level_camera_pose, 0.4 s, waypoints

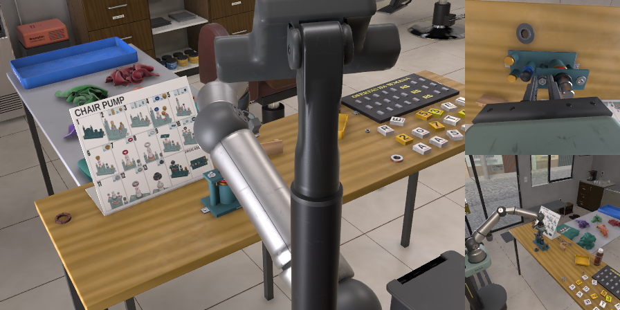R -29 745 1233, 0 100 0, -79 0 -61, 20. Base. Camera 861, -3 51 86, 100 6 0
R493686558500600500421500439020 B500500500

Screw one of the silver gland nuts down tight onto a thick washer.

R492686558500600500421500439028
